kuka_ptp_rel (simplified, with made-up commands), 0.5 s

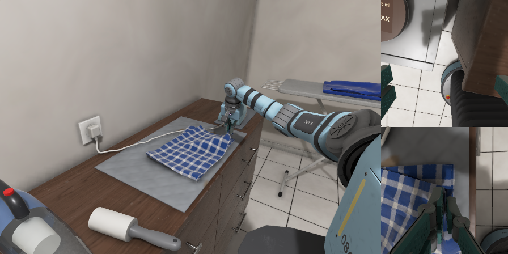R joints 30 68 60 40 -94 73, 321 -696 87, 3 -34 -94, -97 23 -12, 3. L joints 70 0 45 0 -115 0, 553 212 111, 0 0 -100, 0 -100 0, 120. Torso joints 373. Camera 229 183 512, 27 -86 -43, -95 -31 2

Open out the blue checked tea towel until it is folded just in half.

R: PTP_REL {A1 2.32, A2 0.49, A3 -0.06, A4 1.44, A5 -3.11, A6 -3.01}
R: GRIP(0.0)
L: PTP_REL {A1 -0.21, A2 0.04, A3 0.56, A4 0.04, A5 -0.31, A6 -0.03}
